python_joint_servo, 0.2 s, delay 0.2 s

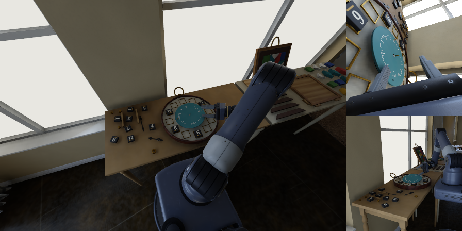R joints 58 62 88 59 90 -64, 412 -196 108, 49 83 -25, 12 22 97, 72. Torso joints 516. Base. Camera 10 130 734, 56 -18 -81, -30 -95 0
arm.servo_j([1.005, 1.084, 1.527, 1.038, 1.576, -1.111])
arm.gripper.move(0.072)
torso.move(0.516)
base.move(0.000, 0.000, 0.000)

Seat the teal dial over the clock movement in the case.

arm.servo_j([1.006, 1.111, 1.518, 1.037, 1.567, -1.126])
